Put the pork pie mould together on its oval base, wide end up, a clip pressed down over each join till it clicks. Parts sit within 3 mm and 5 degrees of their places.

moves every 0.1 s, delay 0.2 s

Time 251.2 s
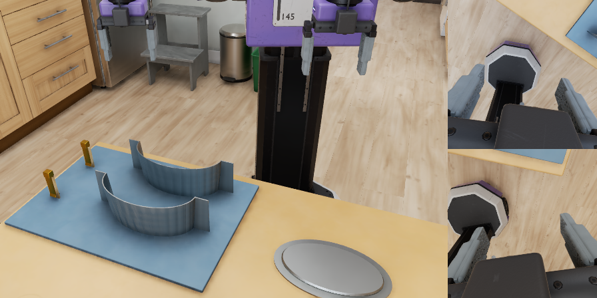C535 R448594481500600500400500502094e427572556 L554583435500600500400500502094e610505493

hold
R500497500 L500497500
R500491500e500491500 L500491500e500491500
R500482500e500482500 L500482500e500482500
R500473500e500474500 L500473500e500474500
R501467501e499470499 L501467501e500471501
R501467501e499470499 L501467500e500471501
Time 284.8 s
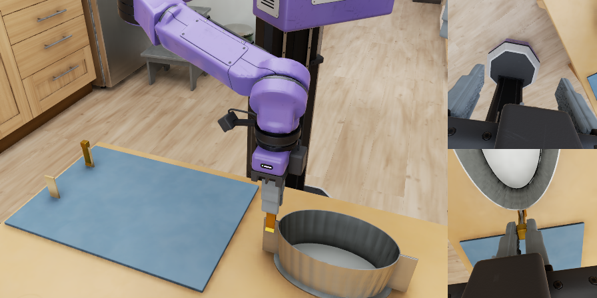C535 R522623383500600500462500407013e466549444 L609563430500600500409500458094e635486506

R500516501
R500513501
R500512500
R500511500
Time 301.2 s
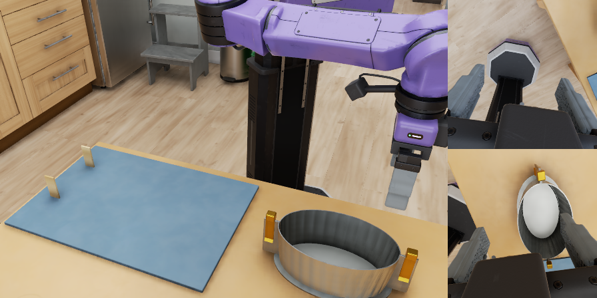C535 R568604375500600500462501407094e503553427 L609563430500600500409500458094e635485506

hold
hold
hold
hold
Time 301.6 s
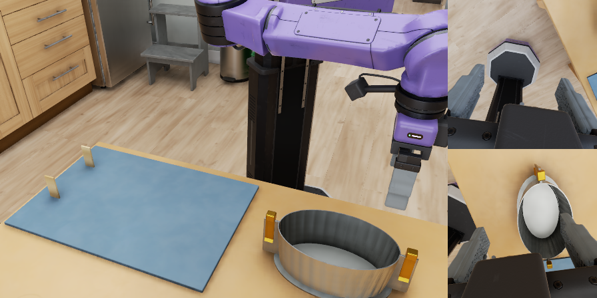C535 R568604375500600500462501407094e503553427 L609563430500600500409500458094e635485506

done
